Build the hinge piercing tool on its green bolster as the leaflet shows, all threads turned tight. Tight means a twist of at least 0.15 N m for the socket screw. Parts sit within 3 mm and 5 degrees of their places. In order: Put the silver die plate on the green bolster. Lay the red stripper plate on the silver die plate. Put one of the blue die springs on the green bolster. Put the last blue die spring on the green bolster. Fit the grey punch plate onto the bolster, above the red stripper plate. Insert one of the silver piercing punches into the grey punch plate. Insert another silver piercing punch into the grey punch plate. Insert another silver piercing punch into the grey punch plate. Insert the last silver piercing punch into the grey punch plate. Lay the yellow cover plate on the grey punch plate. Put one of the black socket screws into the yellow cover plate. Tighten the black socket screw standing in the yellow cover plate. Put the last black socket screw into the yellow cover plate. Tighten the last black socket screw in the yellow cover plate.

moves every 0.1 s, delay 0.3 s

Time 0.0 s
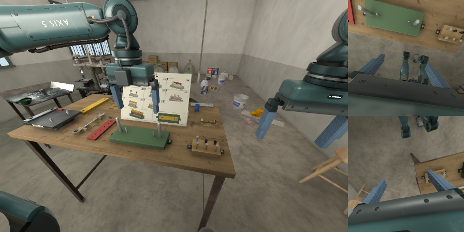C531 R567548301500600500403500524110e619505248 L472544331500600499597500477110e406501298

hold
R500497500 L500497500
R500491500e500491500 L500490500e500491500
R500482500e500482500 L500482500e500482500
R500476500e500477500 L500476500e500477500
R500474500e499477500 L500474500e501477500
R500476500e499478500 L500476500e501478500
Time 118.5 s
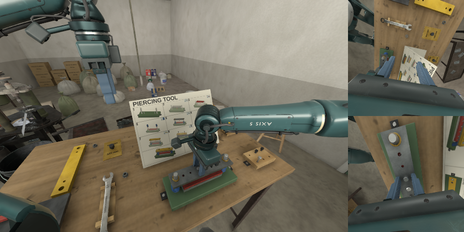C532 R523597315500600500464500593028e591526288 L457532327500600500463500593058e396502290

R526477507
R542487511
R554495514
R561497516
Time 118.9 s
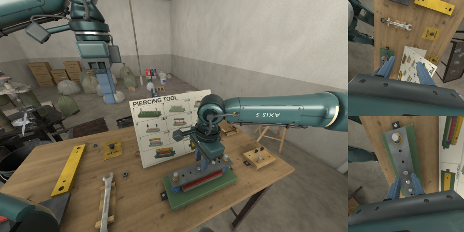C531 R528587317500600500464500593028e596522284 L457532327500600500463500593058e397502290

R562502517e531506475
R561509517500500500500e526508477
R560518516e522514481
R559525516e519516483
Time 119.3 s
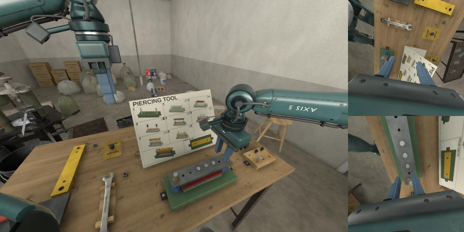C531 R550585322500600500464500593028e610524274 L457532327500600500463500593058e396502290

R554528515
R548526513
R537521510
R525515507
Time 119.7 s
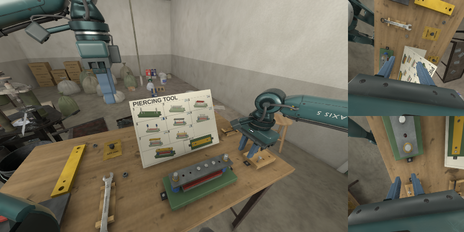C531 R578595330500600500464500593028e618531267 L457532327500600500463500593058e396502290

R513509504
hold
R501500500
hold
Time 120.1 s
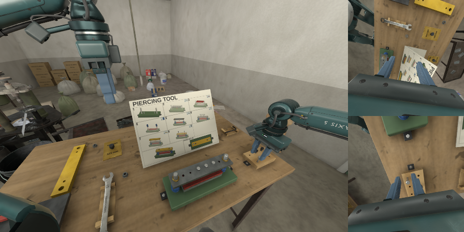C531 R589602333500600500464500593028e620535265 L457532327500600500463500593058e396502290

hold
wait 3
R507504503
R513508506
R512513505
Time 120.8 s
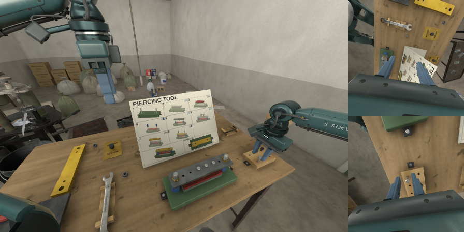C531 R590602333500600500464500593028e620535265 L457532327500600500463500593058e396502290

R506514503
R502510501
hold
hold
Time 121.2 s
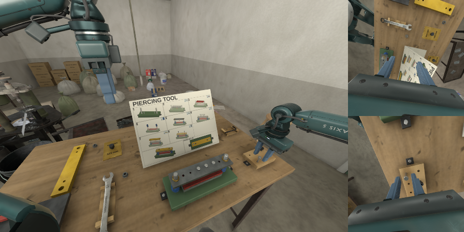C531 R594607335500600500464500593028e620537266 L457532327500600500463500593058e396502290

hold
R501499500500500500471
hold
R500500500
hold
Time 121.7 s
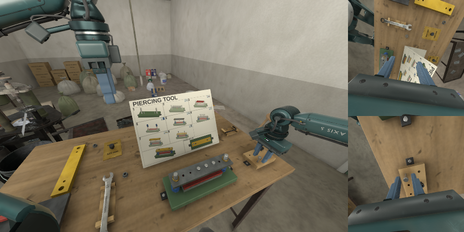C531 R594608335500600500463500593027e620538266 L457532327500600500463500593058e396502290

hold
hold
R500495500
R500486500
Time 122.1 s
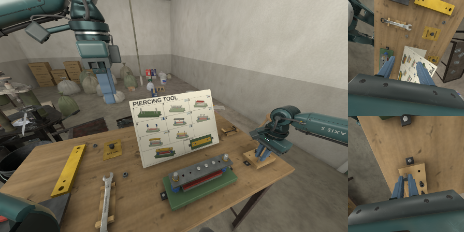C531 R595607335500600500464500593011e620538266 L457532327500600500463500593058e396502290

R497475499
R491466497
R479463494e497481500
R463466490e494480503
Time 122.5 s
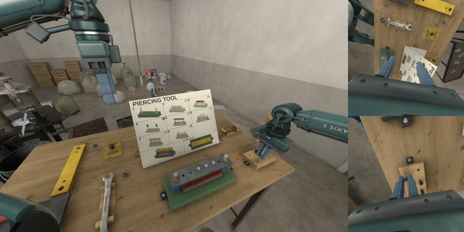C532 R594600335500600500464500593011e620535265 L457532327500600500463500593058e396502290

R452469486e491482507
R447470484e488483510
R445470484e485482512
R444472484e481481514
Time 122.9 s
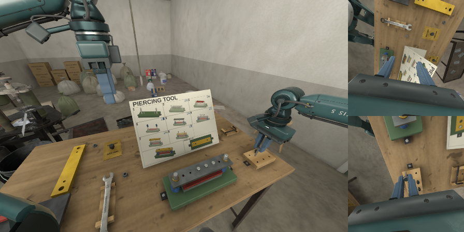C532 R577586330500600500464500593011e618528266 L457532327500600500463500593058e396502290

R444479484
R444489484
R443498484
R441503483
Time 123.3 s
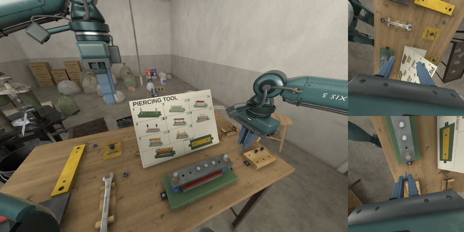C531 R553575323500600500464500593011e611520272 L457532327500600500463500593058e397502290

R441505483
R442505483e462492521
R452509486
R466516491
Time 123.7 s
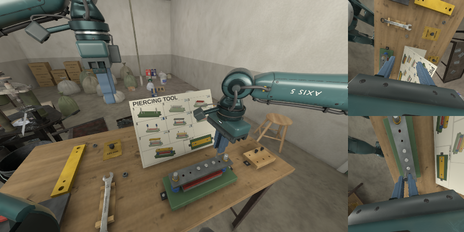C531 R528576316500600500464500593011e597517281 L457532327500600500463500593058e397502290

R481522495
R493521498
R499515500500500500500
hold
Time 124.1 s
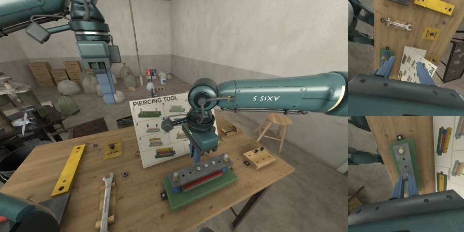C531 R515582312500600500464500593011e586517288 L457532327500600500463500593058e397502290

hold
hold
R501500500
hold
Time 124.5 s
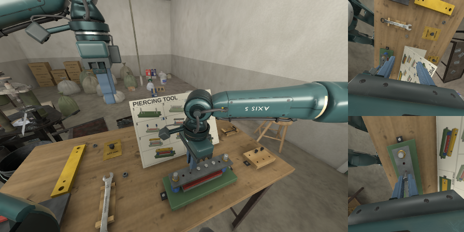C531 R515586312500600500464500593011e586519289 L457532327500600500463500593058e396502290

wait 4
R499501500
R499503500
R500505500
R500506500
R500506500
R500506500
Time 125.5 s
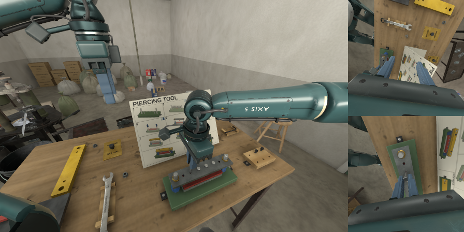C531 R515587312500600500464500593011e586520289 L457532327500600500463500593058e396502290

R500506500
R500506500
R500506500
R500505500
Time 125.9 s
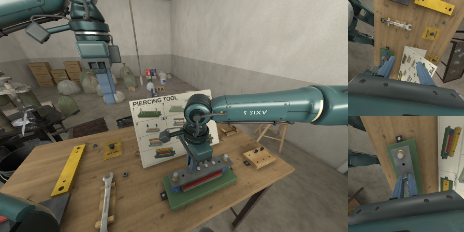C531 R515589312500600500464500593011e586521289 L457532327500600500463500593058e396502290

R500505500
R500506500
R500506500
R500506500
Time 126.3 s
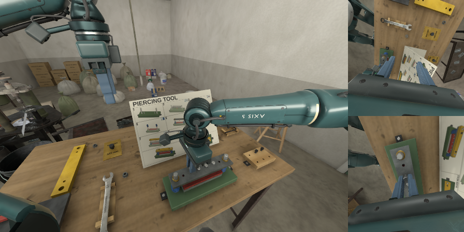C531 R515592312500600500464500593011e585522290 L457532327500600500463500593058e396502290

R500505500
R500505500
R500506500
R500506500
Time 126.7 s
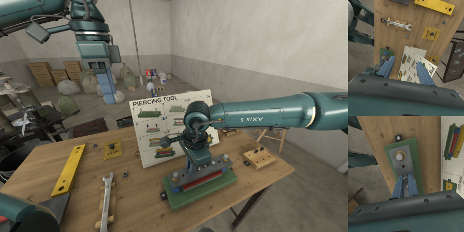C531 R515595312500600500464500593011e585524290 L457532327500600500463500593058e396502290

R500506500
R500505500
R500504500
hold
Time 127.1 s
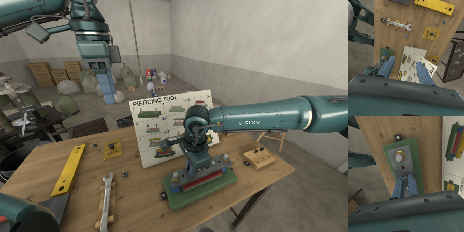C531 R515597312500600500464500593011e585525290 L457532327500600500463500593058e396502290

R500500500
hold
hold
hold
